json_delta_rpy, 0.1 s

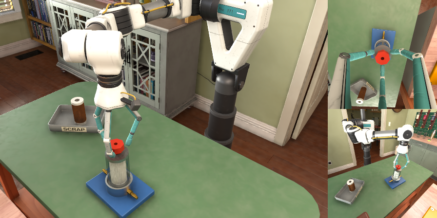R 645 36 193, 0 0 -100, 92 -40 0, 55, tips 0 -34 199, 30 17 200, -29 17 200. Camera 1010 551 744, -61 -56 -56, -69 73 2

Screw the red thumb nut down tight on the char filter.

{"arm": {"position": {"x": 0.0, "y": 0.0, "z": -0.3}, "rotation": {"roll": -0.1, "pitch": 0.0, "yaw": 9.4}}}
